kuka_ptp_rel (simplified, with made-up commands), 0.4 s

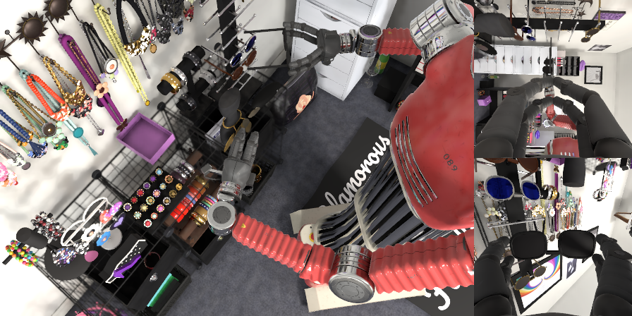R joints -54 13 35 134 -43 10 -12, 306 -451 1136, 100 -6 0, 6 100 0, 126, tips 18 -76 145, 18 76 145, -18 76 145, -18 -76 145. L joints 45 -1 -39 59 -65 81 -84, 470 -166 1157, -41 -91 0, 0 0 100, 0, tips 18 6 146, 18 -7 147, -18 -6 145, -18 7 145. Torso joints 620. Camera 511 324 2089, 0 -42 -91, -99 13 -6

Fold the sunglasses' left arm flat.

R: PTP_REL {A1 -1.29, A2 4.67, A3 3.38, A4 -3.95, A5 1.84, A6 17.03, A7 2.77}
R: GRIP(121.2)
L: PTP_REL {A1 -0.04, A2 -0.03, A3 -0.01, A4 -0.16, A5 -0.01, A6 0.04, A7 -0.17}
L: SET_index({index_x 0.0, index_y -1.0, index_z -0.3})
SET_torso({t1 1.2})
